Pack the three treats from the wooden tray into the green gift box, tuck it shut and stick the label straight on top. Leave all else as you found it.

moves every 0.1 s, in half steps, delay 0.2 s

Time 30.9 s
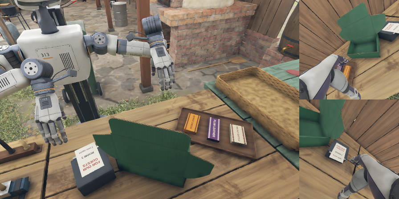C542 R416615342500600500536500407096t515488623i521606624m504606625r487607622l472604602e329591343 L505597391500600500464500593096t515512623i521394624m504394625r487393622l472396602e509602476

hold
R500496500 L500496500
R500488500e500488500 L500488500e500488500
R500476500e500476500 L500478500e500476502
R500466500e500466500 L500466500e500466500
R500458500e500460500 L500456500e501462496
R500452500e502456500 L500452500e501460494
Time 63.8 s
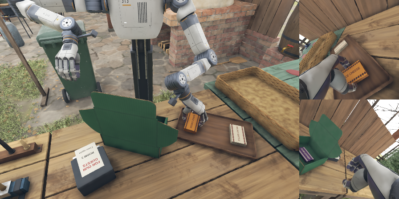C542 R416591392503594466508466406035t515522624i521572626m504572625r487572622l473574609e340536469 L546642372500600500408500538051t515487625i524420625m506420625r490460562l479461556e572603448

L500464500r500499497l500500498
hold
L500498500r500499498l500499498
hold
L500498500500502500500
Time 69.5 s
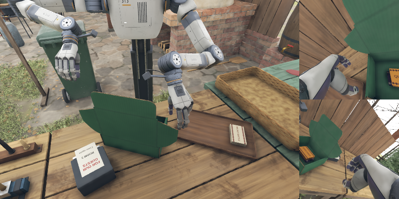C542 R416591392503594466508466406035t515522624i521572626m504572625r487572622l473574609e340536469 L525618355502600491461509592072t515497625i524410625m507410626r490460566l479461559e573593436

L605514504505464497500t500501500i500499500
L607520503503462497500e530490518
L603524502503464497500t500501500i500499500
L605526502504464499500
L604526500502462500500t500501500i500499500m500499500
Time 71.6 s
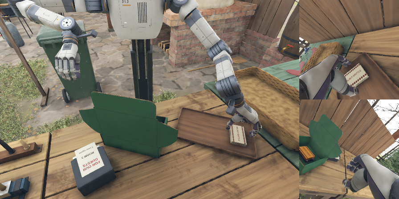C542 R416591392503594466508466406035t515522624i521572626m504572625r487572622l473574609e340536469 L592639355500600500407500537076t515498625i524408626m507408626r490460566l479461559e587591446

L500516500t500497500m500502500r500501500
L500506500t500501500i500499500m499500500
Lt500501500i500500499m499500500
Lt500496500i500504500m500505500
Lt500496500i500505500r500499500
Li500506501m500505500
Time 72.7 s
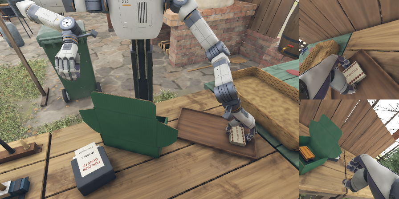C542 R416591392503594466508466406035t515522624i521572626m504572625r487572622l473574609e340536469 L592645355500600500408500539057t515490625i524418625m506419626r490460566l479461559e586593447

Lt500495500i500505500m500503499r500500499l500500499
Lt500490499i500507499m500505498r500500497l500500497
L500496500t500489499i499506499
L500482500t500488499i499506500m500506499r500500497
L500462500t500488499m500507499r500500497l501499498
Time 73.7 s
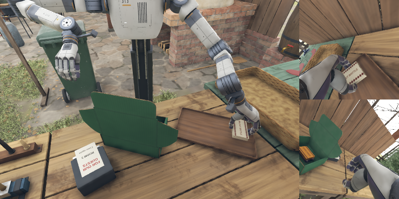C542 R416591392503594466508466406035t515522624i521572626m504572625r487572622l473574609e340536469 L592634355500600500408500539053t515489624i524420626m506421625r490460560l479459554e588590446

hold
L496498499500502500500
L473490498500512500500r499499499l500499499
L446484497500522500500
L421476497500528500500
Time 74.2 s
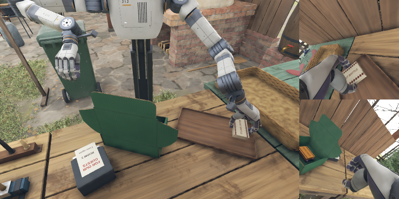C542 R416591392503594466508466406035t515522624i521572626m504572625r487572622l473574609e340536469 L591634355500600500408500540053t515489625i524420626m506421625r491459557l479459552e589589446

L407472496500532500500r500498499
L399468497500532500500
L400466499500532500500
L400466499500532500500e483498479
L400466499500534500500e482496475
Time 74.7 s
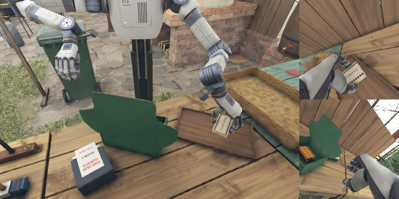C542 R416591392503594466508466406035t515522624i521572626m504572625r487572622l473574609e340536469 L568627354500600500423500564053t515489625i524420626m506421625r490457556l478458551e586591445

L398466502500534502500e476498474
L398468504502534502500e472500475
L398472504500536500500e470500474
L397478504500538500500e468502474
L397484504500538502500e466502475
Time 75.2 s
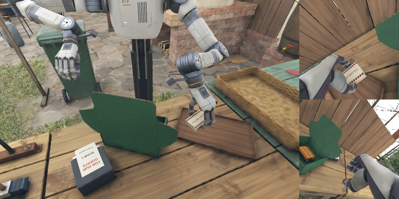C542 R416591392503594466508466406035t515522624i521572626m504572625r487572622l473574609e340536469 L541618354500600500447500584053t515489625i524420626m506421625r490457556l478458551e580590439

L397490504500536502500e462502476
L397502506500536500500e460504478
L397510506500538500500
L399522506500538500500
L400530503500536502500
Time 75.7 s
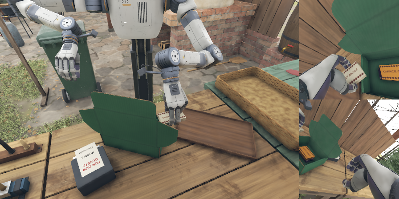C542 R416591392503594466508466406035t515522624i521572626m504572625r487572622l473574609e340535469 L513616356501600500479500598053t515489625i524420626m506421625r490457556l478458551e570591432

L405540504500534502500
L411548503500532500500
L425550502498530500500
L439546501498526502500
L461536500500520502500e487502497
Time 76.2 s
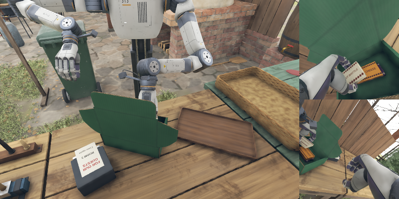C542 R416591392503594466508466406035t515522624i521572626m504572625r487572622l473574609e340535469 L488626356501600500511500599053t515489625i524420626m506421625r490457556l478458551e558594429

L478526501500516500500
L490518500
L496516501500504500500t502488499
L500516500
L500514500t501491499i499504499m500504499
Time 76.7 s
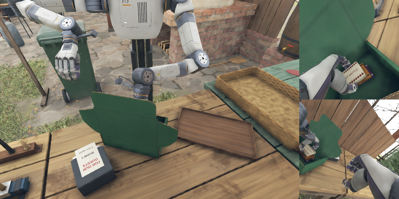C542 R416591392503594466508466406035t515522624i521572626m504572625r487572622l473574609e340536469 L480634357500600500525500597053t515489625i524420626m506421625r490457556l478458551e554596428

L500510500t500497500i500501500m500501500
Lt499501500i500499500m500499500
Lt499503500i500497500m500497500
L500498502t499505500i500495500m500495500
Lt499509500i500491500m500489500r500502504l500501502
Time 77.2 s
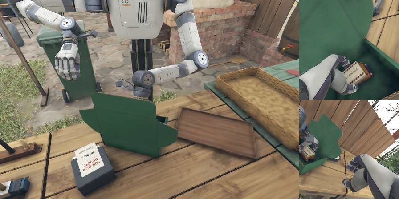C542 R416591392503594466508466406035t515522624i521572626m504572625r487572622l473574609e340536469 L480637357500600500526500597056t516491625i524418626m507420625r490457556l478458551e553596429

Lt500505500i500493500m500491500r500501503l500502505
Lt500502500r500502507l500501504
Lm500499500r500501504
Ll501501503
Lr500500502
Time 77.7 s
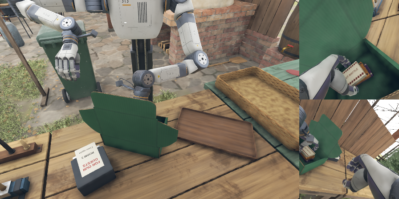C542 R416591392503594466508466406035t515522624i521572626m504572625r487572622l473574609e340536469 L480637357500600500526500597072t515497625i524410626m507409625r490459561l478460555e553596429

Ll501501503
Lr500500502
Lr500500502
Rt515505500i500510500m500505502r500501500 Ll500500501
Rt540526492i502534496m500521504r499512502l498504500 Lr500501501
Rt551546477i504558482m500556495r498539498l494518497
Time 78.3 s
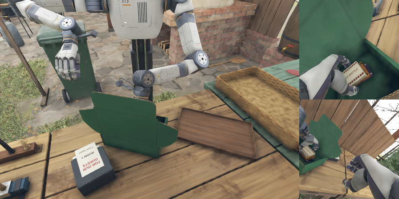C542 R416591392503594466508466406035t515522624i521573626m504572625r487572622l473574609e340536469 L480637357500600500526500597072t515497625i524410625m507410625r490459565l479461559e553596429

Rt536561461i504553476m501570479r496556487l490534488
Rt502561455i504536476m501555475r496556476l490539479
Rt488540469i502516486r497534478l494526483
Rt486519486i501507493m500509491l498511491
Rt493505497r500505494l499507493
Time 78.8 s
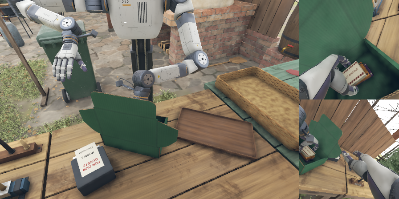C542 R416591392503594466508466406035t567593581i526639601m504648608r483636607l462612595e340536469 L480637357500600500526500597072t515497625i524410626m507410625r490460566l479461560e553596429

Rt496502500l499504496 L500496500
Rt498500502l499504496 L500476500
Rt499500501 L500452500
L500434500
L500426498
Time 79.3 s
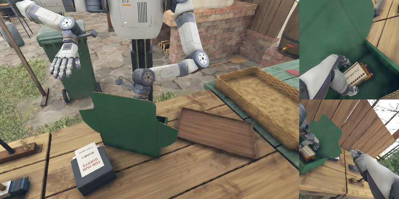C542 R416591392503594466508466406029t556604575i527643597m504653602r482644597l460623585e340536469 L480633357500600500526500597072t515497625i524410625m507410625r490460566l479461560e554596429

Rt501500499 L500426498
L500428500500500500500
Rt500500499 L500438500e502474479
Rt499500500 L500450500
L500472500
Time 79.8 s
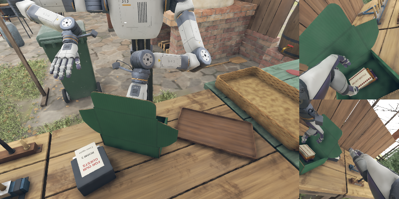C542 R416591392503594466508466406029t556604574i527643597m504653602r482644597l460623585e340536469 L480614357500600500526500597072t515497625i524410625m507410625r490460566l479461560e554590424

hold
L500500500
hold
R503498495 L504498501500500502500
R517490476500492498500 L531490500508494510500
R535482452499484494500e515478458 L561482497515490523500
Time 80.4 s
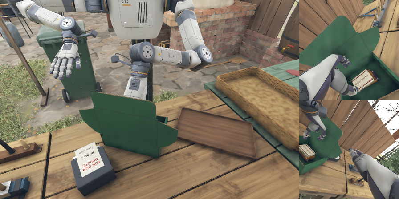C542 R416591392503594466508466406029t555604574i527643597m504653602r482644597l460623585e340536469 L480609357500600500526500597072t515497625i524410625m507410625r490460566l479461560e554587421

R553474431498476492500 L590476493524484534500
R560468419496468493500 L608474489532478542500t500502500i500498500m500498500
R564466419494464493500 L611474484534476546500
R564466419490462494500 L609474476535476548500t500506500i500494500m500494500
R566472418489462496500e542470431 L603478467533476546500
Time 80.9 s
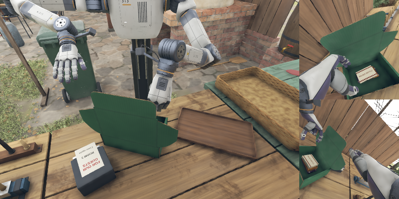C542 R428585376514593466525464410029t555604574i527643597m504653602r482644597l460623585e344531458 L499603356472594518514486598074t515498625i524409626m507409626r490460566l479461560e566588427

R570480419490462500500 L601480458533474546500t500506500i500494500m500494500
R577488422490464502500 L593484447533474548500t500505500i500495500m500494500
R580498427490466502500 L581484441531476549500t500506500i500495500m500493500
R578512436492470500500 L564486437531478547500t500505499i500496500m500494500
R570524446494472499500 L552488436528480545500t500505499i500495499m500495500
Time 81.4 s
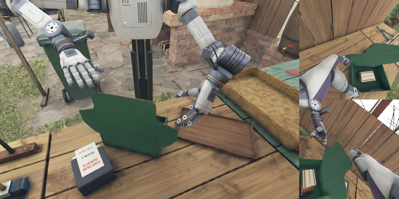C542 R448579355527590466553457427029t555604574i527643597m504653602r482644597l460623585e357522439 L524597345430564531504460592091t515507625i524400626m507400626r490460566l479461560e574586430

R554528464497478497500 L535490443522484536500
R538526477497484497500 L523492456516488525500
R519514492 L509496477508494510500
R504504499500498498500
L500500502
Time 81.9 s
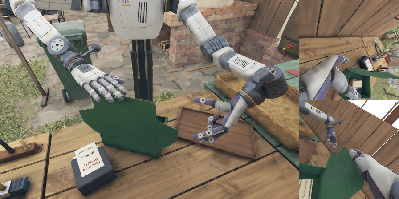C542 R463585344535588469567453442029t555604574i527643597m504653602r482644597l460623585e374521423 L534592331409530530508444582096t515512623i524394624m507394626r490460566l479461560e568575419

R498500500500500500500
R500500500
hold
hold
hold
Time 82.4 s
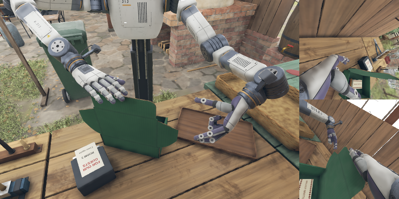C542 R463585344535588469567453442029t555604574i527643597m504653602r482644597l460623585e374522423 L534592331409531529508443582096t515512623i524394624m507394626r490460566l479461560e568574418

hold
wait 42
Lt507496502i500497499m500499500
Lt536475501i500488495m499490498r500501508l500500502
Lt557444488i502474484m499477494r498489537l499499517
Lt551419468i502469477m498463484r493444553l492474541
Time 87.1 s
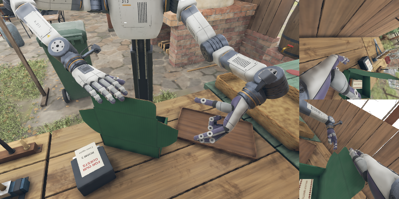C542 R463585344535588469567453442029t555604574i527643597m504653602r482644597l460623585e374522423 L534592331409531529507443582096t516512623i524393624m507394626r490460566l479461560e568574418

Lt513412453i502477482m498469483r492401526l482431534
Lt485436462i501487488m499478484r495412498l481419505
Li501494494m499489490l488442484
Li500499498m500494494r500487490
Lt493495497r500493493l500494495
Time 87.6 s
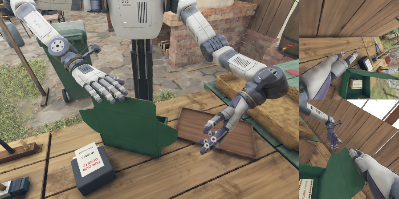C542 R463585344535588469567453442029t555604574i527643597m504653602r482644597l460623585e374522423 L534592331409531529507443582037t570410582i526361603m504353608r482373612l463400602e568574418

R502506508 Li500498497r499494494
R504516520 Lt497498500i500496495
R506520529 Lt499500501l500499499
R507516533 Lt499500500l500499498
R510510537
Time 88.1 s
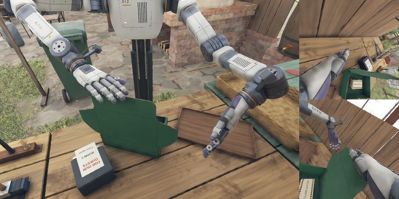C542 R464587346535588469567453442029t555604574i527643597m504653602r482644597l460623585e373524423 L534592331409531529508443582028t556396574i526358599m504347602r482356598l460377585e568574418

R510512539
R509514533496498501500 Lt501500500l500499499
R505516523492496502500
R503520514485494505500
R500526508475490507500r500499502 Ll499499498
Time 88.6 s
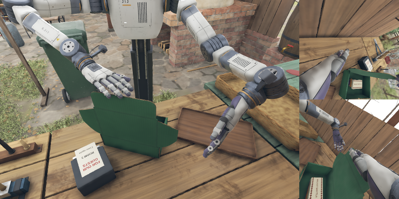C542 R466590355535588468567453443029t555604574i527643597m504653602r482645597l460623585e367534426 L534592331409531529508443582029t555396574i526357597m504347602r482355597l460378586e568574418

R499530506468488511500
R497532505468488511500r501498503
R496536501468488513500 Ll500499499
R496540499468486515500
R497546495471486517500r503495507 Ll500498498
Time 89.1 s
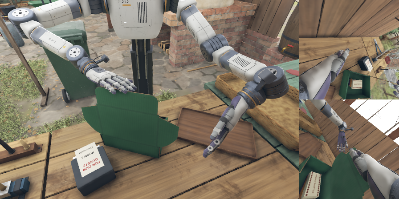C542 R466596357532581451575446461029t555604574i527643597m504653602r480648593l460623585e364549431 L534592331410531529507443582029t556396574i526357597m504347602r482355597l460378587e568574418

R496552489473486516500r505495507 Ll500498498
R494560483473486518500r506493509l500498503
R493566477476488522500r507491512
R492560471476490522500r506491511
R491544469476488522500r501496504 Ll500501501
